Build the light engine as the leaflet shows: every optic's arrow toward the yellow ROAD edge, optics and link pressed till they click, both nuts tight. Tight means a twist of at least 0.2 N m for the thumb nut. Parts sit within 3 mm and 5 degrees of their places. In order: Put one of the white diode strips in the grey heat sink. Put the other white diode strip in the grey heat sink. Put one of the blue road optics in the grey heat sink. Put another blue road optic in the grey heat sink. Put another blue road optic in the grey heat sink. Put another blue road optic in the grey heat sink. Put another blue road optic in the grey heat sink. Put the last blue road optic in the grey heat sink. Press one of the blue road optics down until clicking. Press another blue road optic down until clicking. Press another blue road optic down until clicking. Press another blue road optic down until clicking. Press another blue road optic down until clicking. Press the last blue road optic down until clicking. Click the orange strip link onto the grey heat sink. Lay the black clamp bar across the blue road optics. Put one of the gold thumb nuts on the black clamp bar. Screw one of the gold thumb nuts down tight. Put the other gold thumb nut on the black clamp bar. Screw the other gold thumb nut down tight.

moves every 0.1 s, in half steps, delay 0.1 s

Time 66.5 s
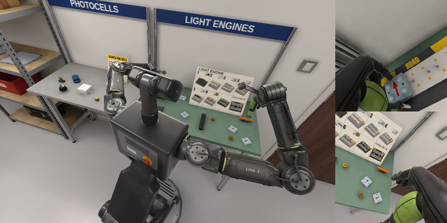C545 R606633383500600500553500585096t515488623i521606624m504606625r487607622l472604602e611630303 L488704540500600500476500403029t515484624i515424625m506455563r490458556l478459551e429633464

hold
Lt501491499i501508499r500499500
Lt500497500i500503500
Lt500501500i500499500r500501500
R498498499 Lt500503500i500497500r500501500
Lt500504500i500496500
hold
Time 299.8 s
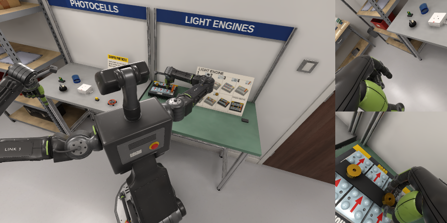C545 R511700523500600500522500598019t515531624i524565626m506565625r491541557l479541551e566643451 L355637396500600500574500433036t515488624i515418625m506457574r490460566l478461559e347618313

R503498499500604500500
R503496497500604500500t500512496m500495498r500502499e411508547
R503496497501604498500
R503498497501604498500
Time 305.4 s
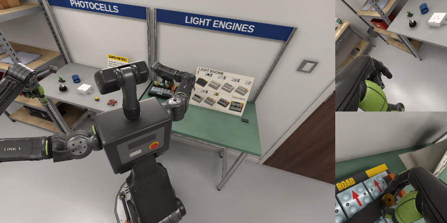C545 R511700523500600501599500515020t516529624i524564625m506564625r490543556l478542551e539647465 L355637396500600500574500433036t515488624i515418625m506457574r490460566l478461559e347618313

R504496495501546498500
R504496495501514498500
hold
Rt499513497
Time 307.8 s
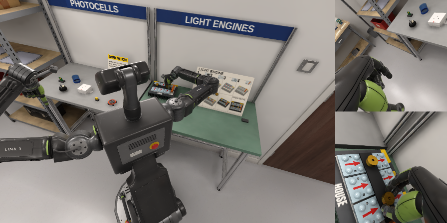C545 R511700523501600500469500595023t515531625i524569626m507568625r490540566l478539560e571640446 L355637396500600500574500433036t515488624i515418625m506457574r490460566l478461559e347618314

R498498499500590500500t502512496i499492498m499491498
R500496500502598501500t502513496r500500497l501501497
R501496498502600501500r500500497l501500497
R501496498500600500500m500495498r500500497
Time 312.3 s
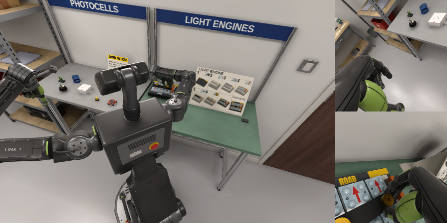C545 R511700523511599503595489529018t511530624i524563626m506561625r490540559l479540553e539643465 L355637396500600500574500433036t515488624i515418625m506457574r490460566l478461559e347619314

R502498501502548501500t508521493i498488496m500491496l500501498
R502498501502548501500t509524492i498487496m500490496e450498511
R502498501500548500500t510525491m500489495r499501499
R502498501500544500500l500501499e447494508
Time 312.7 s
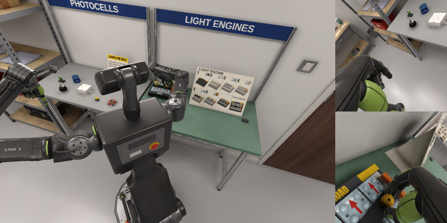C545 R511700523511599500599489498018t510530624i524563625m506562625r490541557l479541552e531644467 L355636396500600500574500433036t515488624i515418625m506457574r490460566l478461559e347618313

R503498499500526500500t511525491r499502499
hold
hold
Rt513523492
Rt506511497i499494498m500495498
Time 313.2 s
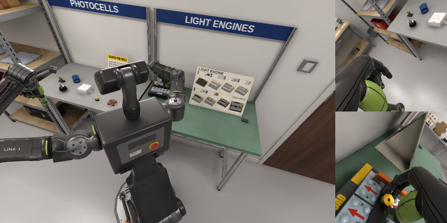C545 R510700523511599498598489482017t510530624i524563626m506561625r490543556l478542551e524643468 L355637396500600500574500433036t515488624i515418625m506457574r490460566l478461559e347618313

Rt499500500i500501500m500501500
Rt499498500i500502500m500503500
Rt500496500i500504500m500505500
Rt503493500i500507500m500508500r500498502l500499502
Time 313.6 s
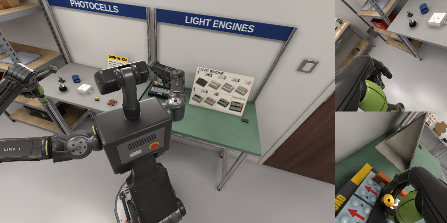C545 R511700523511599498598489482023t508527624i525565626m506564625r490543556l478542551e524643468 L355637396500600500574500433036t515488624i515418625m506457574r490460566l478461559e347618313

Rt506494500i499506500r500499504l500499503
Rt505497500m500504500r501497505l501498506
Ri499501500r500499506l500499504
R502498496500478500500t501501500l500500503
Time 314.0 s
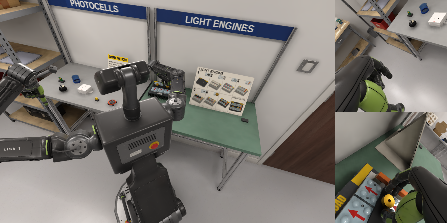C545 R511700523511599498598489482034t514522624i524571626m506571625r490540561l478540556e524643468 L355637396500600500574500433036t515488624i515418625m506457574r490460566l478461559e347618313

R502498496500442500500r500501503l500500502
R502498494500416500500r500500502
R503496493500408500500r500500502
R502496494500424500500t501504500i500494500m500495500r500500502l501499502e572482479
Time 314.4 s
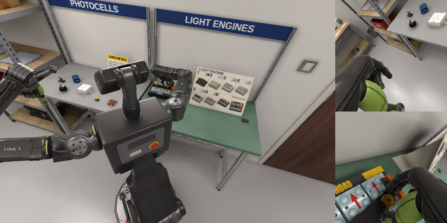C545 R511700523510599504592489536033t514523624i524571626m506571625r490540565l478540558e541641464 L355637396500600500574500433036t515488624i515418625m506457574r490460566l478461559e347618313

R500498496500460500500
Ri500494500m500495500
Rt500503501i500494500m500495500
Rt500503500i500499499m500495500
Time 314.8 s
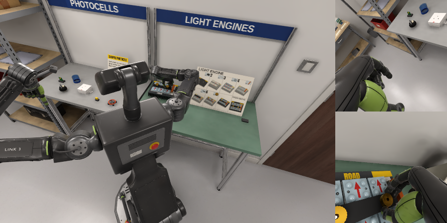C545 R511700523510599506585489552024t515527624i524566626m506566625r490540566l479539560e545639463 L355637396500600500574500433036t515488624i515418625m506457574r490460566l478461559e347618313

R501498498t500504500m500495500
Rt500501500i500496499m500499500
R501498498500500500500t501509498i499491499m500496498r500500499l500500499
Rt502517495i499488497m500493496r500500497l500500497
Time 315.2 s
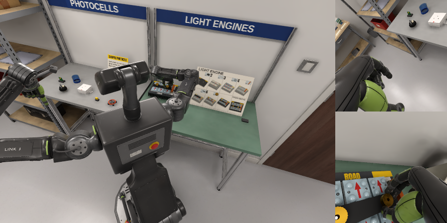C545 R511700523510599506585489552020t515528625i524564626m506562625r490540566l479539559e545639463 L355637396500600500574500433036t515488624i515418625m506457574r490460566l478461559e347618313

Rt502518495l501500497
R501498498500508500500t502519495i498488497m499492497r500500497
R500498500500528500500t502519494r500500497l501501498
R500498500500544500500i497488497l500500498
R500498500500548500500t504520494i497487496m500492497r500500497l500500498
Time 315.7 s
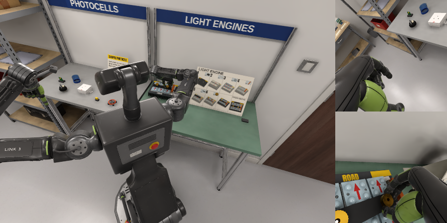C545 R511700523510599505589489544018t514529624i525564626m506561625r490540562l479539556e543640464 L355637396500600500574500433036t515488624i515418625m506457574r490460566l478461559e347618313

R500498500500548500500t505519494i498488496m500493497r500500497l500500498
R502498501502548501500t507518495l500501498
R502498501502548501500t510520494i498488496m500491496r500501497l500501498
R502498501500550500500t512523492i497488495m500490495l500501498
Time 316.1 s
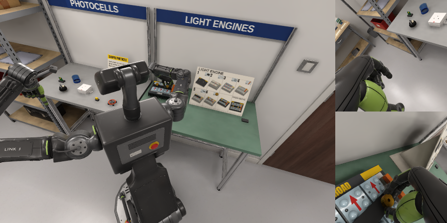C545 R511700523511599501599489505017t508530624i525561626m506561625r490540559l479540553e530643467 L355637396500600500574500433036t515488624i515418625m506457574r490460566l478461559e347618313

R502498501501540498500t514524492i497488496m500489495
R501498498501520498500t515524492r500501499l500501499
Rt516524492i497488496l500501499
R503498499
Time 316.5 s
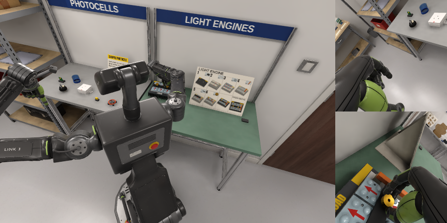C545 R511700523512599498598488482016t507531623i525561626m506562625r490541557l478541551e524644468 L355637396500600500574500433036t515488624i515418625m506457574r490460566l478461559e347618313

Rt518524492i496487495r499501499
Rt510513497i498493498m499494498r500501500
Rt501501500i500499500m500499500r500499500
Rt500498500i501502500m500502500r500499500
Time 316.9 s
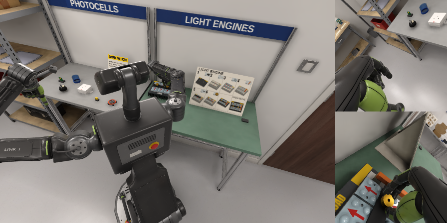C545 R511700523512599498598488483017t507530624i525562626m506562625r490542556l478542551e524644468 L355637396500600500574500433036t515488624i515418625m506457574r490460566l478461559e347618313

Rt500496500i500504500m500504500
Rt503492500i500511500m500509500r500500502l500499501
Rt507491501i499510500m500510500l501497503
Rt507494501i499507500m500506500r500499506l500499504
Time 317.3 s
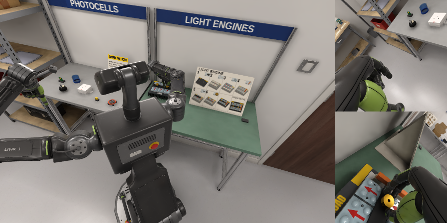C545 R511700523512599498598488482026t507526624i525566626m506566625r490541557l478542551e524644468 L355637396500600500574500433036t515488624i515418625m506457574r490460566l478461559e347618313

Rt505498501i499502500r500499504l500499503
Rt503501500l500501504
Rt502501500r500500502l501499504
R503492499t502491500i500509500m500510500r500500502l501499504e497488501
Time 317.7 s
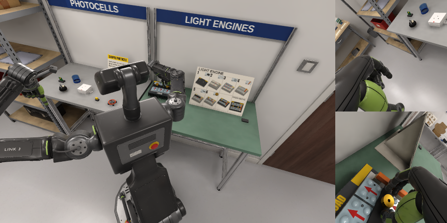C545 R511700523512599498598488482037t514521625i524573626m506572625r490540562l478540556e524644468 L355637396500600500574500433036t515488624i515418625m506457574r490460566l478461559e347618313

R503476499t501488500i500511500m500512500r500500502e500474500
R502458496501492503500r500500502e515466500
R504446491501478503500r500500502e537458494
R508444486500462504500e554446490
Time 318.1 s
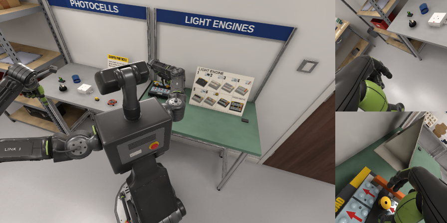C545 R511694523511599499599489487059t515510625i524583626m506584625r490540565l479539559e528637467 L355636396500600500574500433036t515488624i515418625m506457574r490460566l478461559e347618313

R512452481498450504500e567442481
R514458478498444504500e571452476
R513460480498442506500e573470472
R510462481498442506500e572480468
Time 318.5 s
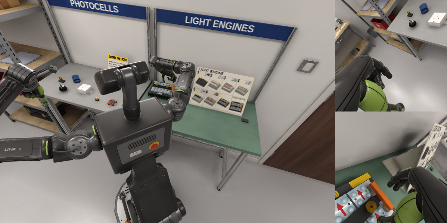C545 R513684519508600502597492525060t515509624i524584626m506584625r490540566l479539559e544627462 L355637396500600500574500433036t515488624i515418625m506457574r490460566l478461559e347618313

R510462481496442505500
R513460480497442503500
R513458480497442503500
R510462481496446505500
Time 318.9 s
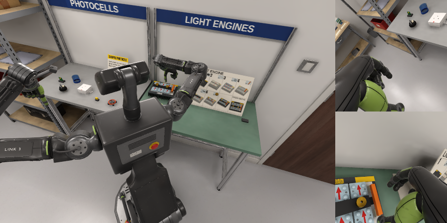C545 R515676515503600502576496564060t515509624i524584626m506584625r490540566l479539559e560625454 L355637396500600500574500433036t515488624i515418625m506457574r490460566l478461559e347618313

R510466482497450503500
R507472488497462501500
R505486493497482501500
hold
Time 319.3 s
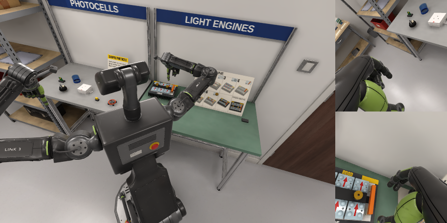C545 R517670512501600501553499585060t515509624i524584626m506584625r490540566l479539559e567627449 L355637396500600500574500433036t515488624i515418625m506457574r490460566l478461559e347618314

hold
hold
hold
hold
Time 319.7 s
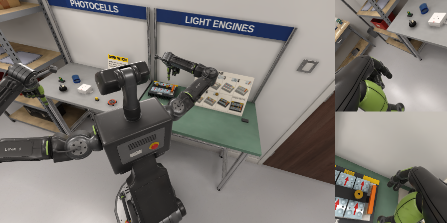C545 R517669512501600500552499586060t515509624i524584626m506584625r490540566l479539559e567627448 L355637397500600500574500433036t515488624i515418625m506457574r490460566l478461559e347618314

hold
hold
hold
hold
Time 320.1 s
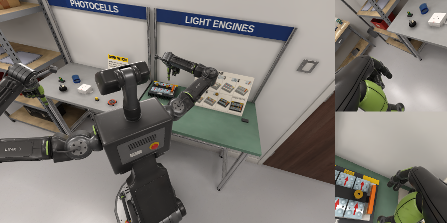C545 R517669512501600500552499586060t515509624i524584626m506584625r490540566l479539559e567627448 L355637396500600500574500433036t515488624i515418625m506457574r490460566l478461559e347618314

hold
hold
hold
hold
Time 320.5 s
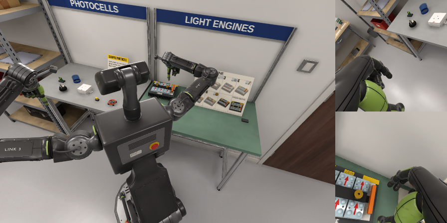C545 R517670512501600500552499586060t515509624i524584626m506584625r490540566l479539559e567627448 L355637396500600500574500433036t515488624i515418625m506457574r490460566l478461559e347618314

done
